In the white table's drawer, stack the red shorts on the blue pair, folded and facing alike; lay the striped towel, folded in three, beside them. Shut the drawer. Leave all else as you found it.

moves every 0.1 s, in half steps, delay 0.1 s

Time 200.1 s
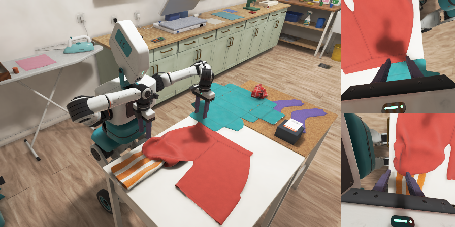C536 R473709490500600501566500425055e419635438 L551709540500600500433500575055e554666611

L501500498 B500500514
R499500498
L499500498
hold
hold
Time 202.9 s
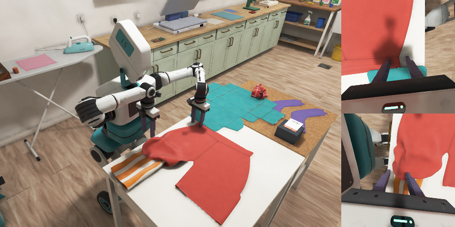C536 R476709492500600501570500429055e425635437 L549736549500600499429501571055e550676624

L503504497
L505504495502502501491
L506504493
L506504493500500500490
L508506494
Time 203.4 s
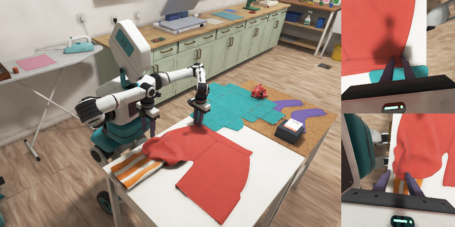C536 R476709492500600501570500429055e425635437 L550736547500600500430500571019e550676622

L508506494500500500491
L508506494
L508506494501500502495
L508506494
L508508494500500500500
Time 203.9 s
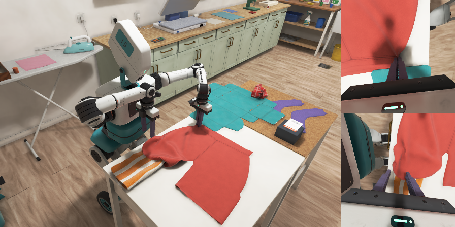C536 R476709492500600501570500429055e425635437 L551736546500600500430500571003e551676621

L508508494
L508506494
L505506497500500500490
hold
hold
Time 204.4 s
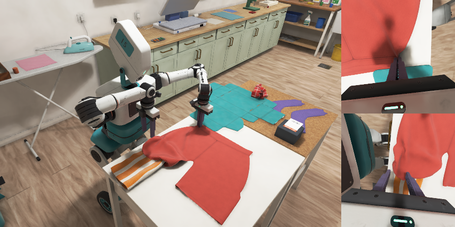C536 R476709492500600501570500429055e425635437 L552736545499600500430500571003e552676620

hold
L499496496
L496486491501498498500
L496478486
L496474486
L499472487
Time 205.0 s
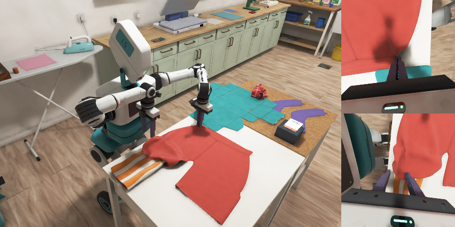C536 R476709492500600501570500429055e425635437 L552733543500600500429500571003e552675618

L505472491
L507470491
L509470490
L512468487
L514468487
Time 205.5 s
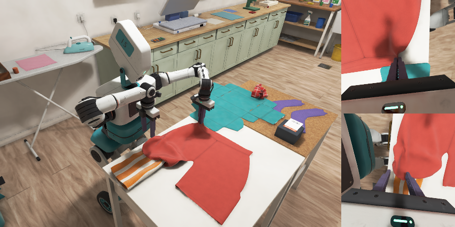C536 R476709492500600501570500429055e425635437 L553725540500600500429500571003e553672614

L514468485
L517468484
L519468483
L520468481
L520470481501500498500e500480479
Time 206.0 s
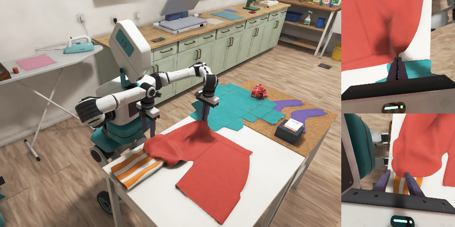C536 R476709492500600501570500429055e425635437 L558716535500600500429500571003e553669608

L520472481e498478477
L524472482e499482475
L528472481e496476476
L532472482e494470478
L535474485e496478478
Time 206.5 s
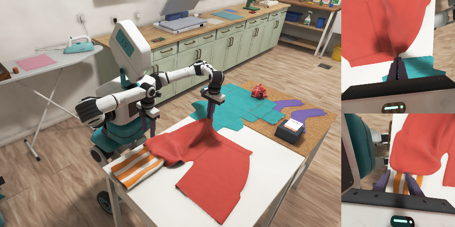C536 R476709492500600501570500429055e425635437 L564708530500600501429500571003e553663602

L536478489e498486479
L533484493
L530490498
L526496503
L525498509
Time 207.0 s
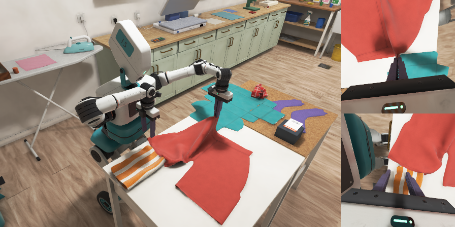C536 R476709492500600501570500429055e425635437 L573703528501600500429500571003e552659596

L523500513
L526500518
L528500520
L527500522
L525500522
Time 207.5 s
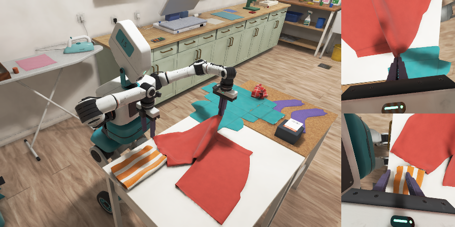C536 R476709492500600501570500429055e425635437 L580703532500600500429500571003e552660597

L525500522
L523500521
L513500514
hold
L500498500
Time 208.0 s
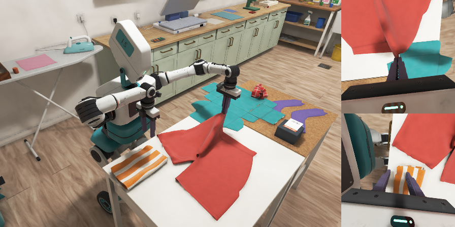C536 R476709492500600501570500429055e425635437 L585703537501600500429500571003e553661600

hold
hold
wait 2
R513504520500506500500
R527508543500514500497
R535514553500518500500
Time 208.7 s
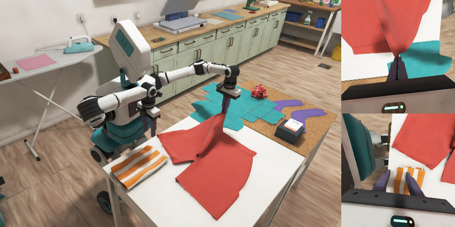C536 R478710495500600501568500427055e427634438 L585703537501600500429500571003e553661600

R535520553500518500500
R534526551500520500500e551482549
R534530551501522498500
R530534548501522498500
R526538542500522500500
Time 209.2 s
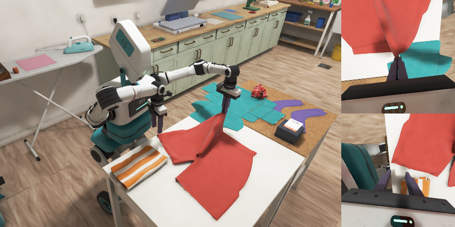C536 R488716509500600500553500415052e442629451 L585703537501600500429500571003e553661599

R521542535500522500500
R519544530501520498500
R514544523501514498497
R510546517
R507548512
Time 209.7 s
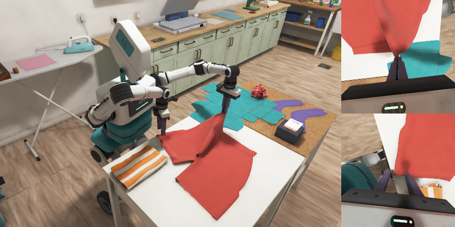C536 R493728518499600499538500407052e453630462 L585703537501600500429500571003e553661600

R504546509
R501528504
R499508502
L500500500
hold
hold
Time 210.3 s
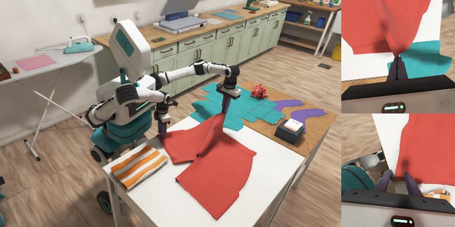C536 R494736519500600500538500407049e458632464 L585703537501600500429500571003e553661600

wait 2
R500502500
hold
R500504500
hold
R500502500
R500504500
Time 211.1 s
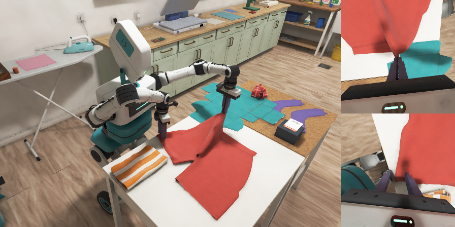C536 R494736519500600499538500407049e458632464 L585703537501600500429500571003e553661600

R500504500500502500492
R501504498
R501504496502500501484
R502504494
R502504492500500500477
R502504494
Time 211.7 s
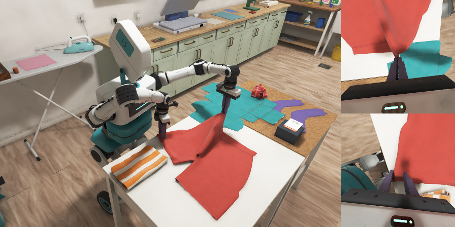C536 R494736518500600500537500407033e458633464 L585703537501600500429500571003e553661600

R502504492502500501490
R503504490502500501490
R502504492499500502494
R503506490
R503506490500500500495
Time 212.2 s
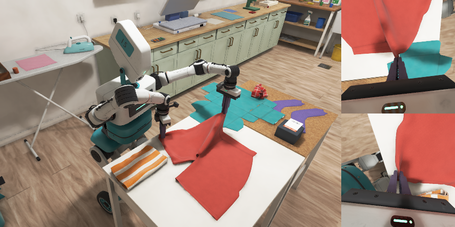C536 R495736517500600500537500407008e458633462 L585703537501600500429500571003e553661600

R503506490
R503506490
R503506490
hold
hold
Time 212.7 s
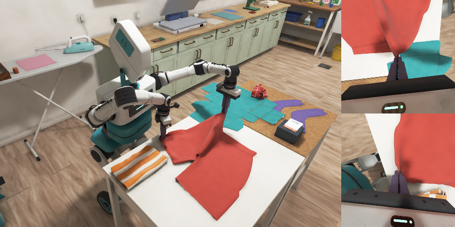C536 R496736515500600500537500407003e457633461 L585703537501600500429500571003e553661600

hold
hold
R498488493500498500500 L501500498
R497470489500496500500 L501498498
R497458489500494500500 L499496498
R495454488499494502500 L497496497
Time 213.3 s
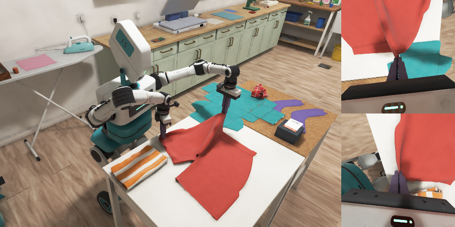C536 R495732513500600500539500408003e455633459 L585703536501600500429500571003e553661599

R496454484499494502500 L497498495
R497454482500494500500 L499498496499500502500
R497452481498494499500 L499498496
R497452481 L497498495
R498452479499494502500 L498498493
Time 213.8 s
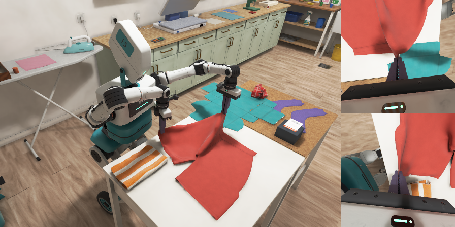C536 R494719509500600500544499410003e448631454 L585702535500600500429500571003e553661598

R499452475499492502500 L498496493
R497450472500494500500e473492486 L498496493500502500500
R497450472500494500500e470492488 L498496493
R497450468500494500500 L498498493
R498450464499494502500 L500498494
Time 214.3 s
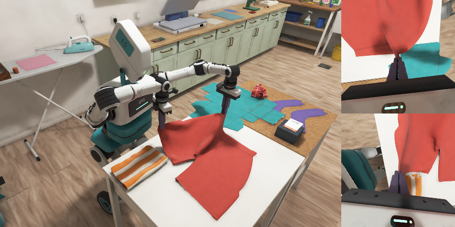C536 R493706502500600500549500413003e440629450 L584702533500600500430500571003e552660596

R499450460499494502500 L498498491500502500500
R498450456498494499500 L498498491
R499450452498494499500 L499498489
R501452452 L497496489498502499500
R503456451499496502500 L499498489
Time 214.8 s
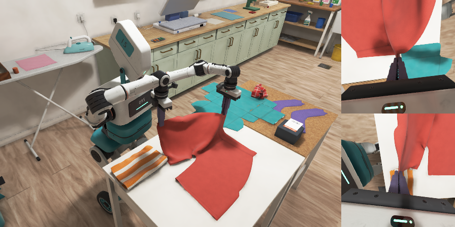C536 R493692490500600500554500416003e433630445 L583701531500600500431500572003e552660594

R507458452500494500500e486500492 L500498492500502500500
R509464453500494500500e489500495 L501498490
R511466453498494499500 L499498489
R515470454496494499500 L501498488500502500500
R518474457496496499500 L503496488498502499500
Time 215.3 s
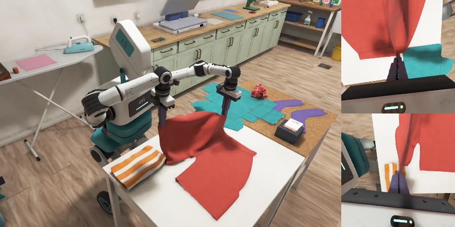C536 R495681477500600500558500419003e430631443 L583701528500600500432500573003e552659592

R520478458497496497500 L504496487
R523480455495494496500 L507496483499502498500e496490486
R525480455495496496500 L509498482499502498500
R527482456495496496500 L511496484499502498500
R531484457495496496500 L511498484
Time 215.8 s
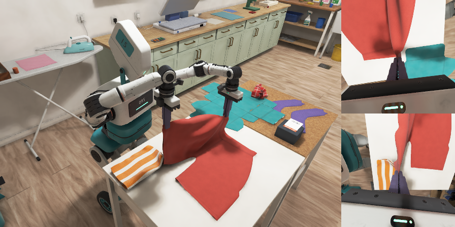C536 R501675465502600497561496421003e432632443 L585700524501600499433501574003e551658588

R529486456495496496500 L511498482499502498500
R530488459495496496500 L511498482
R530490461495496496500 L511496482498502499500
R529492462497496497500e514498508 L511496482
R526494468497496497500 L511498484499502498500
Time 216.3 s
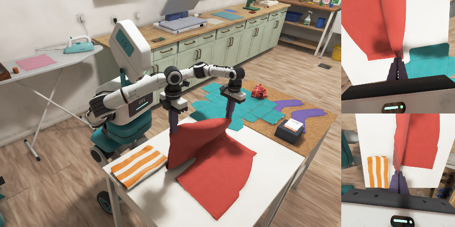C536 R509672453505600493564491424003e437633444 L588699519501600498434502575003e551657582

R516496480
L502500499
hold
hold
hold
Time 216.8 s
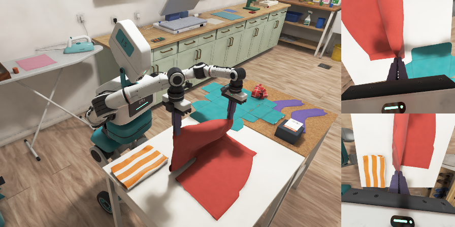C536 R512672449506599492565490425003e439633445 L589699518502600497435504576003e550657579

hold
hold
hold
hold
hold
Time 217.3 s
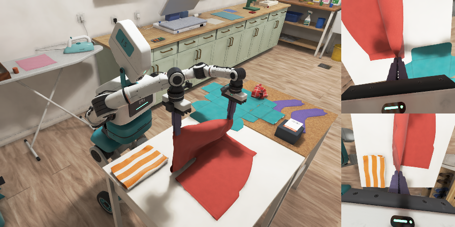C536 R512671449506599492565490425003e439633445 L589699518502600497435503576003e550657579

hold
hold
hold
hold
hold
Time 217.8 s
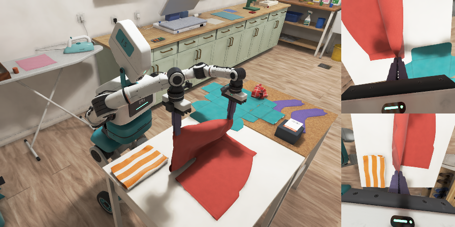C536 R512671449506599492565490425003e439633445 L589699518502600497435503576003e550657579

hold
hold
R512500487499500498500 L508500492498500499500
R526504472497500497500 L515502483497500497500
R533508464497500497500 L519506476497500497500
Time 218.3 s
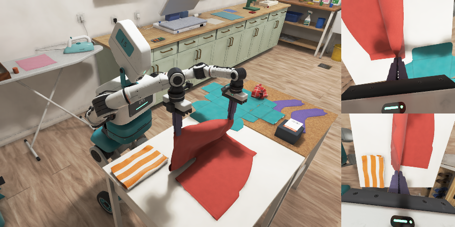C536 R513671448507599491565488425003e439633445 L590699517502600496435504576003e550657579

R534510462495500495500 L521508477497500497500
R534512462493500494500 L521508477495500495500
R534514462493500496500 L521508477495500495500
R534516462495500495500 L521510477495500496500
R534516460495500495500 L521512477495500496500
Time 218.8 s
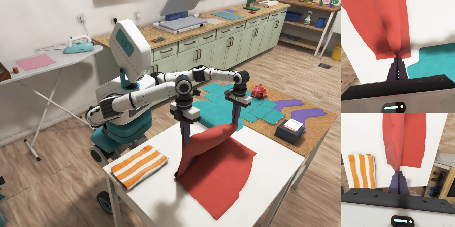C536 R523675437511599487564483425003e445636445 L595701510505600493435509575003e549659572

R535520458495500495500 L521512477495500495500
R536522460493500494500 L523512477495500495500
R536524460493500494500 L522514475495500495500
R535524462493500494500 L522516475495500495500
R534528462493500494500 L520518479495500495500
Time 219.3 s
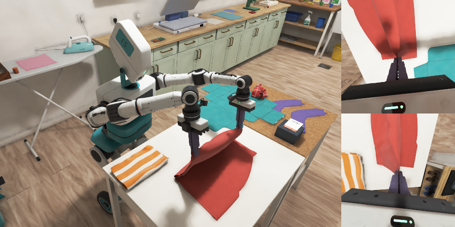C536 R532681426515597483564477426003e451641446 L601705504509599489435514575003e547661565

R532532461493500494500 L520518479495500495500
R533536464495500495500 L519520478495500495500
R533542464495500496500 L519524478495500495500
R531546465493500496500 L519528478493500494500
R529548464493500494500 L518528480
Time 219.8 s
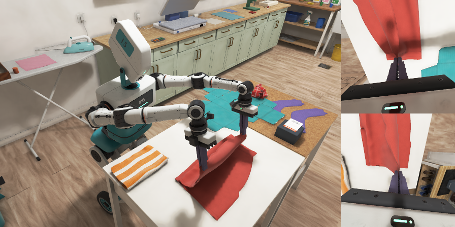C536 R541691416519596478563471427003e457647445 L606711498513598485436520574003e546664560

R528550466495500495500 L517528482495500496500
R526552468495500495500 L516530482495500495500
R524552473495500495500 L515530483493500494500
R522550475495500495500 L513528485
R519550476495500496500 L512526487495500496500
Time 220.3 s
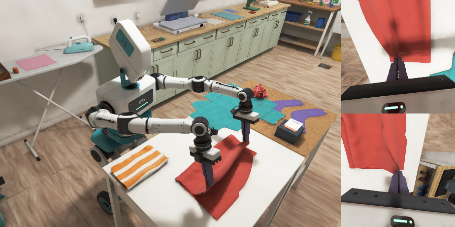C536 R548705407523594474561465429003e460655443 L610719493517596480437526573003e547669559

R516550480 L512526487495500495500
R517548484497500497500 L511526491
R515548483497500497500 L509524490497500497500
R513548485497500497500 L509524490497500497500
R514546487497500497500 L508524492497500497500e503508503
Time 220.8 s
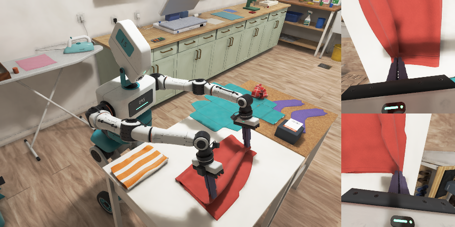C536 R552719402525592471560462430003e463663442 L613726490520595477438530572003e548673559

R511546489 L507522491497500497500e503504503
R510544488499500498500e504518499 L506522493497500497500
R507542490497500497500 L505522495497500497500
R506538493 L505518495497500497500
R504524495 L503512497
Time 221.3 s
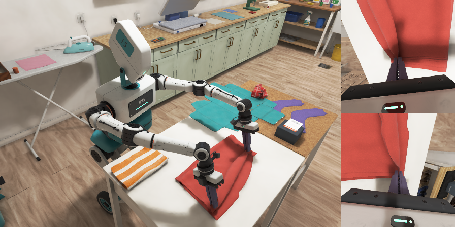C536 R555731399527591469560459431003e464668441 L614732488522594474439534571003e549676560

R502508499
hold
hold
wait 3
R499498498500500500517 L501498498500500500517
R499496498500500500527 L501496498500498500527
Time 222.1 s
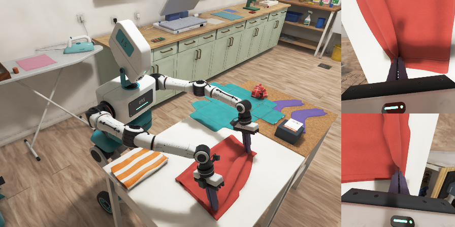C536 R555733399527591469560459431003e465670441 L614733488522594474439534571003e549676561

R501494496498500499500 L502494499
R504494495496500499500 L505492497497500497500
R509494490495500496500 L509494490495502495500
R514496485493500494500 L514498485493500494500
R519500478490500491500 L519500476488500490500
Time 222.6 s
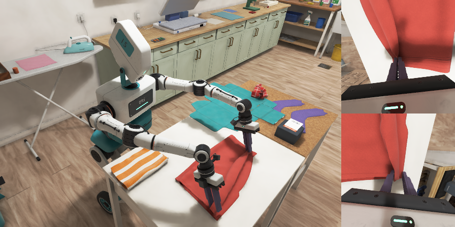C536 R556731397529590467559456432030e465670441 L616731486524593472439537570012e549676561

R523500475487500488500 L524500473485500487500
R526496472485500487500 L526498472487500488500
R525494472487500488504 L525494470489500489504
R519482478492500492500 L519480478490500491500
R509462490495500495515 L509460490495500496511
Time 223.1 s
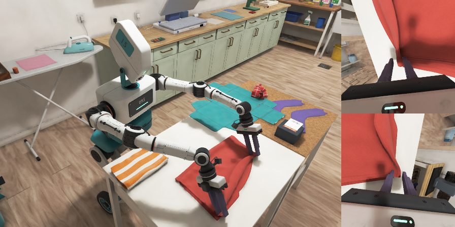C536 R562731390537582457554443438030e465671442 L622731479533586462444551565034e549678560

R496438507502500501500 L496438507501500502500
R483432516507500506500 L483432516507500506500
R487452515 L486454515
R496484507501500502500
L501502502502500501500
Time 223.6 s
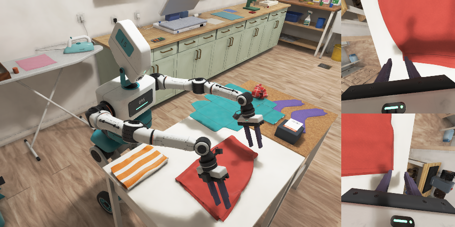C536 R560717392536583458555445437045e465665443 L620717481532587463443549566045e548672559

hold
hold
hold
hold
hold
R501498504497492503500 L486496498497492503500
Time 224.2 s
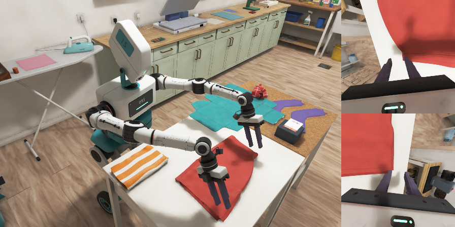C536 R561717392536584458555445437045e465666443 L620718481531588463443548566045e547672559

R504494509492486506504 L470492496494484507503
R505490512490482507500 L460490495493480509500
R506490510489480509505 L456492494493480509505e510484532
R505492512489480509500 L456494494493480510500e506486529
R506494514489480509500 L456494494493478510500e504490524
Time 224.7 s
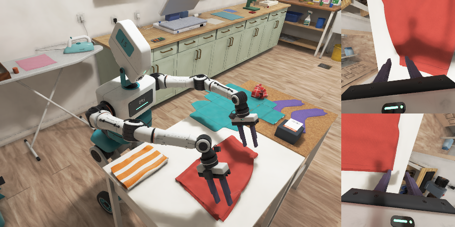C536 R562716394536583457567445450050e465664444 L611716480532588464430548554050e550670566

R508494515487478509500 L452496493493476510500e501486519
R510496517487478511505 L450496492493476510504e501490517
R510496517487478511500 L450494492490476512500e502492515
R513496520487476511500 L450498492490474512500
R512498522487474511500 L449498490490474512500
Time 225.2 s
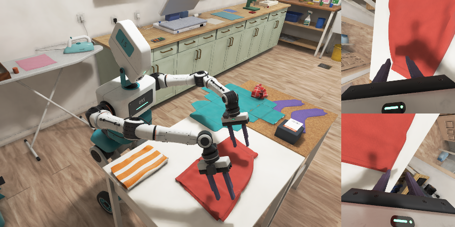C536 R564714399537581455580447472055e466663445 L598714478532588464416544532054e551666572

R512498522487474511504 L449498490490472512505
R514498523486474513500 L449498490490472514500
R516498525484474512500 L449500490490472514500
R516500525484474512500 L447500489490472514500
R518500526486474513500 L447500487490472512500
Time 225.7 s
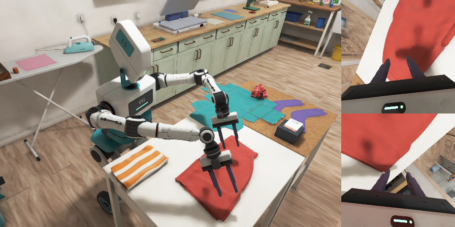C536 R568714405539579453590455500059e467662447 L584714475531588464406535504059e551664573

R521502531486476513500 L446502485490472512500e494488490
R521504535486476513500 L446506485490472512500e493486488
R521506537486474515500 L444508484490472512500
R523508536486476515500 L447510483490472512500
R525510536486476513500 L449510484490474512500
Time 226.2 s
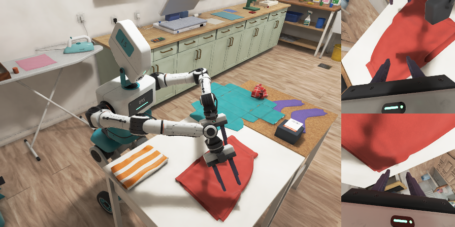C536 R574715414540578453591470527059e471663452 L569715472532588464406524476059e550662571

R523514536486476513500 L452512485490474512500
R522514533486478513500 L456514488490474512500
R522516531487478511500 L460516489491476510500
R520518526489480511500 L465518490493476510500
R517520521489480511500 L469520493493478510500
